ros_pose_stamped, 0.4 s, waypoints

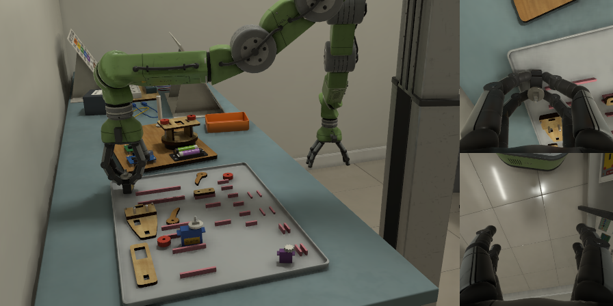R 71 -458 601, 0 0 -100, 99 13 0, 126, tips 18 -74 147, 18 74 147, -18 74 147, -18 -74 147. L 645 270 865, 0 0 -100, -100 -10 0, 15, tips 18 15 146, 18 -16 146, -18 -16 146, -18 15 147. Base. Camera 314 1284 1314, 8 -93 -36, -100 -7 -3
right_pose: {position: {x: 0.0705, y: -0.4580, z: 0.6011}, orientation: {x: -0.659, y: -0.752, z: -0.001, w: 0.001}}
right_gripper: {position: 0.1261}
right_thumb: {thumb_x: 0.0184, thumb_y: -0.0739, thumb_z: 0.1467}
right_index: {index_x: 0.0184, index_y: 0.0737, index_z: 0.1467}
right_middle: {middle_x: -0.0184, middle_y: 0.0737, middle_z: 0.1467}
right_ring: {ring_x: -0.0184, ring_y: -0.0737, ring_z: 0.1467}
left_pose: {position: {x: 0.6446, y: 0.2697, z: 0.8653}, orientation: {x: 0.740, y: -0.672, z: 0.003, w: 0.000}}
left_gripper: {position: 0.0149}
left_thumb: {thumb_x: 0.0180, thumb_y: 0.0152, thumb_z: 0.1458}
left_index: {index_x: 0.0184, index_y: -0.0157, index_z: 0.1457}
left_middle: {middle_x: -0.0184, middle_y: -0.0159, middle_z: 0.1465}
left_ring: {ring_x: -0.0184, ring_y: 0.0148, ring_z: 0.1468}
base: {forward: 0.0000, left: 0.0000, turn_left: 0.000}

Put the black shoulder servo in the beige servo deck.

right_pose: {position: {x: 0.0704, y: -0.4581, z: 0.6011}, orientation: {x: -0.659, y: -0.752, z: -0.001, w: 0.001}}
right_thumb: {thumb_x: 0.0184, thumb_y: -0.0738, thumb_z: 0.1467}
right_index: {index_x: 0.0184, index_y: 0.0736, index_z: 0.1467}
right_middle: {middle_x: -0.0184, middle_y: 0.0736, middle_z: 0.1467}
right_ring: {ring_x: -0.0184, ring_y: -0.0736, ring_z: 0.1467}
left_pose: {position: {x: 0.6411, y: 0.2572, z: 0.9515}, orientation: {x: 0.740, y: -0.673, z: 0.003, w: 0.000}}
left_gripper: {position: 0.0004}
left_thumb: {thumb_x: 0.0180, thumb_y: 0.0053, thumb_z: 0.1417}
left_index: {index_x: 0.0184, index_y: -0.0009, index_z: 0.1396}
left_middle: {middle_x: -0.0184, middle_y: 0.0021, middle_z: 0.1389}
left_ring: {ring_x: -0.0184, ring_y: -0.0034, ring_z: 0.1392}
